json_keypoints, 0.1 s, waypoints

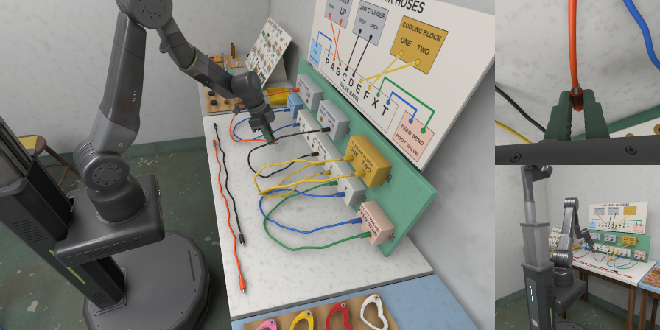R 608 50 871, 33 -27 -91, 65 76 1, 12. Base. Camera 278 -635 1439, 24 70 -68, 94 -33 0
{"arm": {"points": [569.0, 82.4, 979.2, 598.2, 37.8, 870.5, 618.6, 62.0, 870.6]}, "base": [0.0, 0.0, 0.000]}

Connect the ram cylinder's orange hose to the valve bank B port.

{"arm": {"points": [598.0, 59.7, 989.3, 638.5, 27.5, 880.5, 647.8, 45.2, 880.6]}, "base": [0.3, -0.1, 0.000]}
